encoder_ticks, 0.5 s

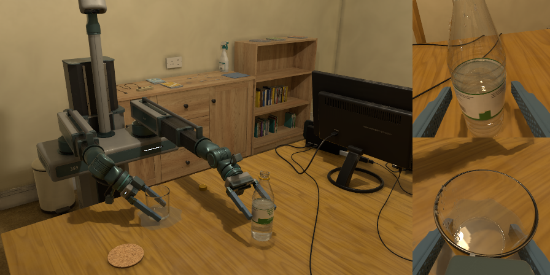R joints 4 40 40 44 -63 -65, 650 -65 22, 50 59 -64, 76 -65 1, 80. L joints -2 134 110 0 -22 -1, 915 133 85, 93 -4 -37, -5 -100 0, 80. Torso joints 435. Camera 1592 -515 671, -77 52 -36, 56 83 -1
2095,40,40,2552,1336,1305,80,2020,134,110,2052,1800,2042,80,435

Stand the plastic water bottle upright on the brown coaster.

2166,23,23,2575,1284,1250,80,2020,146,122,2051,1801,2043,76,435
